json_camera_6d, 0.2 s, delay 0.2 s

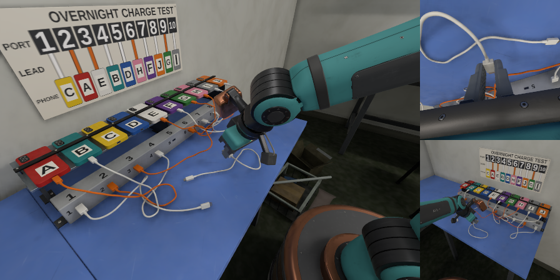R 55 33 529, -28 49 82, -79 37 -49, 15. Camera 403, -2 -80 -59
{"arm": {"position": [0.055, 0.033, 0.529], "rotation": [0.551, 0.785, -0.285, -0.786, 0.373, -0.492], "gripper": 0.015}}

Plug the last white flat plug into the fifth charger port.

{"arm": {"position": [0.056, 0.032, 0.531], "rotation": [0.530, 0.795, -0.296, -0.806, 0.363, -0.468], "gripper": 0.000}}
